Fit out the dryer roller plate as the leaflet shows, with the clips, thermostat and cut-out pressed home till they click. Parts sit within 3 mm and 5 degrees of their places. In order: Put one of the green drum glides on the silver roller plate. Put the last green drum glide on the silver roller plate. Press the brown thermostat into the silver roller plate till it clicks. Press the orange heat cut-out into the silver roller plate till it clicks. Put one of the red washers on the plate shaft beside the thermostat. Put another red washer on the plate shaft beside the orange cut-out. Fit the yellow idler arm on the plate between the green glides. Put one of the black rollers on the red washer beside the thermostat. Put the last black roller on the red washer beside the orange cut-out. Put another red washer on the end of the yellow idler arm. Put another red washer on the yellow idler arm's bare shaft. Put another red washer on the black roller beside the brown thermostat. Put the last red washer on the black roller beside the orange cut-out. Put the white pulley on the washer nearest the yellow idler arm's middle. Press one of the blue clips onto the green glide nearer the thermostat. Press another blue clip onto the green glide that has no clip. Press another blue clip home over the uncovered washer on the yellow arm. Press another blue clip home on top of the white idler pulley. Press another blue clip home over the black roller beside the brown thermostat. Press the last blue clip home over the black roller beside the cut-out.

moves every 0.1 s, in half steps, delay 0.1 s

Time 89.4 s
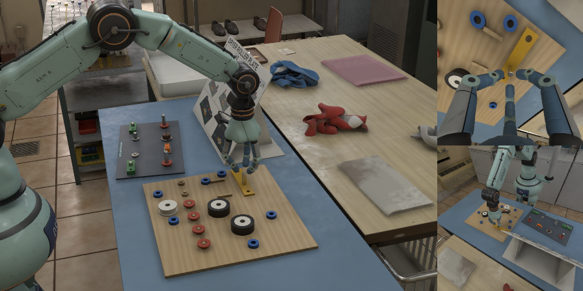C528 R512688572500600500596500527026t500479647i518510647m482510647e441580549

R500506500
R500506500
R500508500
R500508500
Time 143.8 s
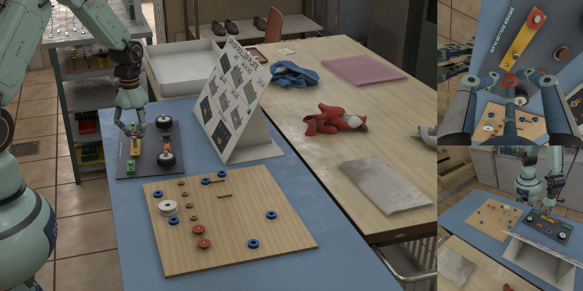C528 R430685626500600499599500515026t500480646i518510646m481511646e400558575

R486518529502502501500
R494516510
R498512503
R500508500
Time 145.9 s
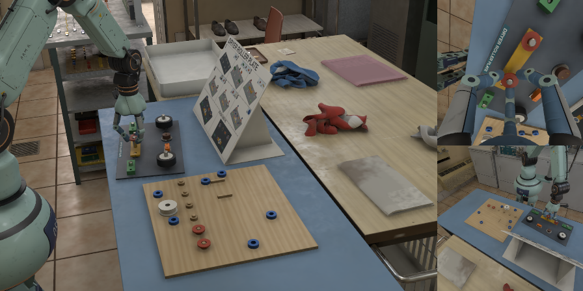C528 R429693631499600500599500514026t500480646i518510646m481511646e402563581

R500508500
R500508500
R500510500
R500512500
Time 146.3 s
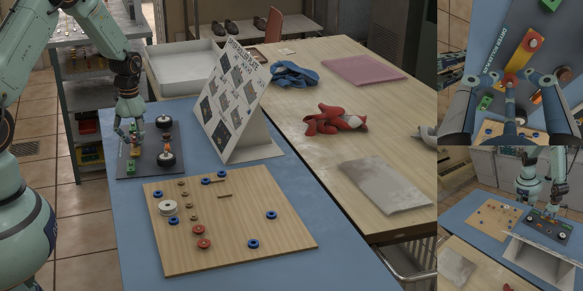C528 R429695631500600500599500514026t500480646i518510646m481511646e402564582

R500510500
R500508500
R500510500
R500508500
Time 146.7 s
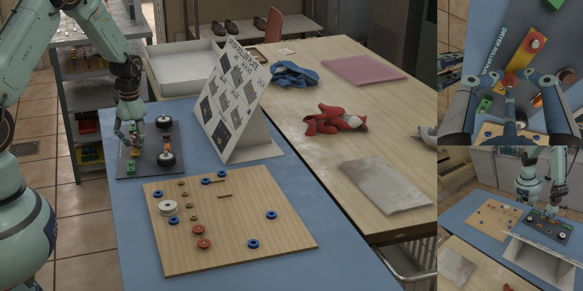C528 R429697631500600500599500514026t500480646i518510646m481511646e403566583

hold
hold
Rt500507498i493496497m508495497
Rt500502499i498498499m503498499
Rt500499500i501500500m499501500
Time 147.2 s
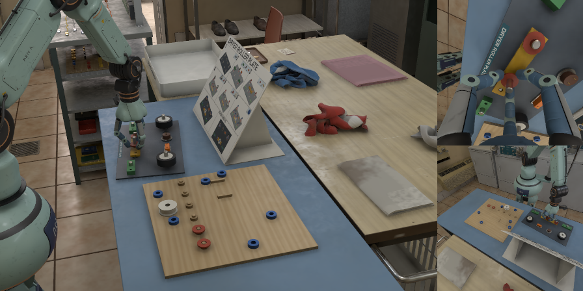C528 R429698631500600500599500514026t500480647i518510646m481511646e403566583

Rt500497500i503502500m497502500
Rt500496500i504503500m495503500
Rt500494499i506504500m495503500
Rt500496499m495503500
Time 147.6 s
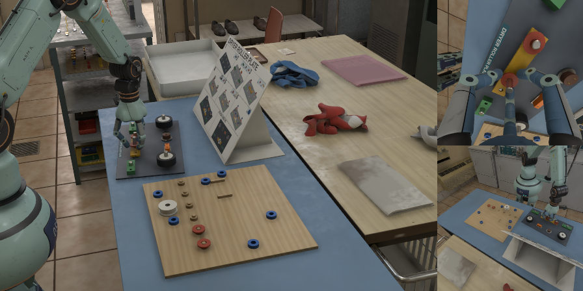C528 R429698631500600500599500514032t500476647i520511646m478512646e403566583

Rt500498500i505503500m496503500
R500498500
R502482497m498501501
R506464490t500499500m500500501
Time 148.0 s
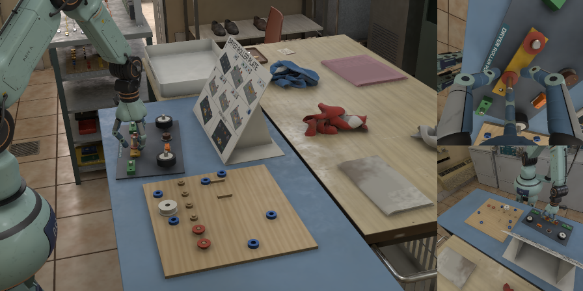C528 R429698631500600500599500514043t500472646i526515646m474515646e403566583

R517450466i499500500m502499500
R530446439
R540456417
R545470408498500499500
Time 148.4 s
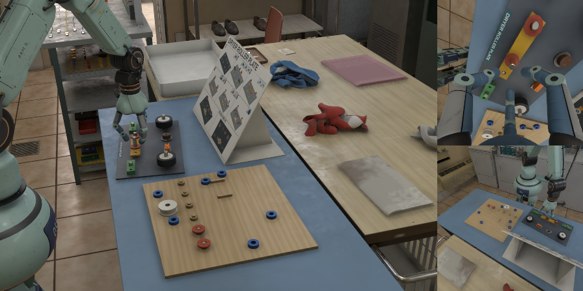C528 R434687621500600501599500514043t500471647i526515646m474515646e403556571

R547482405
R548488403
R551494402
R551498402
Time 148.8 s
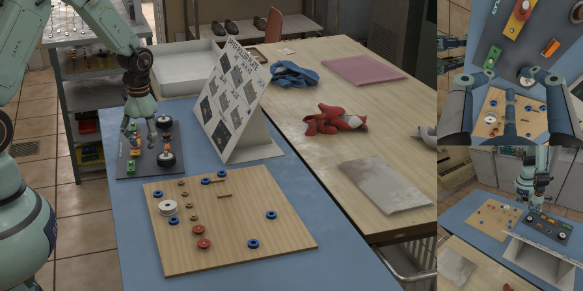C528 R443683602500600500599500514042t500471647i525515646m475515646e405552561

R548500403
R548500403498498499500
R551500402
R551500402
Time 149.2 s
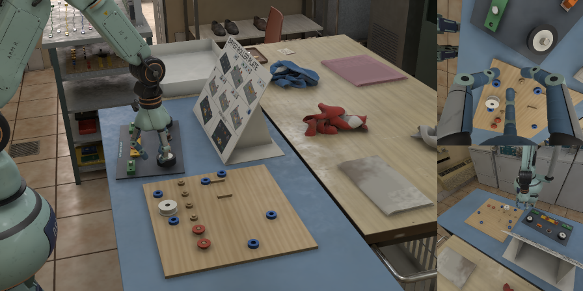C528 R454683581500600500599500515042t500471647i525515646m475515646e409550551

R549502401
R549502401
R550502404498498499500
R551504402
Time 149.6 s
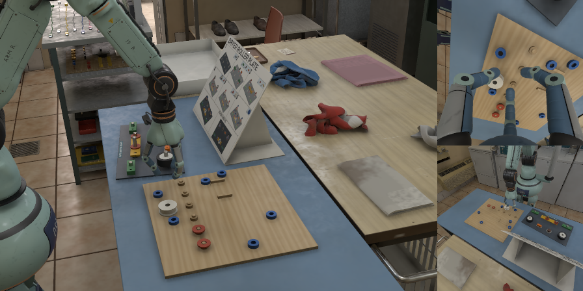C528 R464683559500600500599500515042t500471647i525515646m475515646e414550541

R551508402
R551512402
R549520406
R544528415
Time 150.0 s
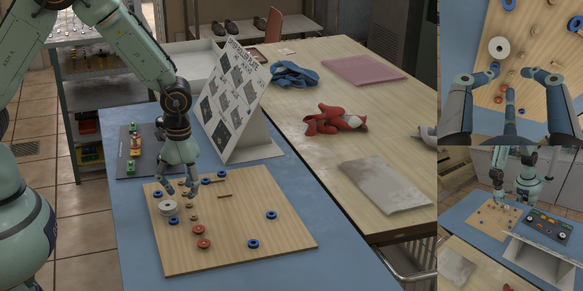C528 R475684537499600500599500516042t500471647i525515646m475515646e421553531

R535536435
R524538458
R512532479
R504524493
